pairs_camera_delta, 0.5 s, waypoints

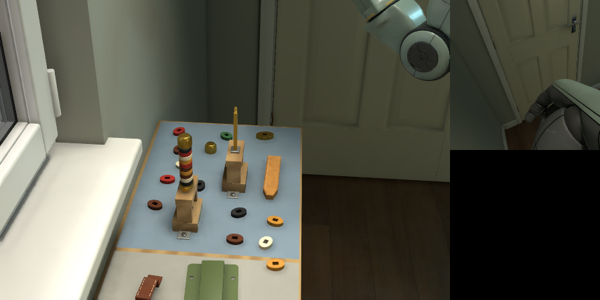R 98 -408 1496, -60 40 69, 64 -28 72, 55, tips 20 3 149, 20 104 150, 8 52 89, -13 48 80. Camera 813, 0 -84 -54

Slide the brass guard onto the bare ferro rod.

position x=-15 y=+141 z=-3 rotation rx=+5.4 ry=-11.8 rz=-7.6 grip=-26 thumb thumb_x=+1 thumb_y=+18 thumb_z=-18 index index_x=+2 index_y=-15 index_z=-19 middle middle_x=+0 middle_y=+0 middle_z=+0 ring ring_x=+0 ring_y=+0 ring_z=+0
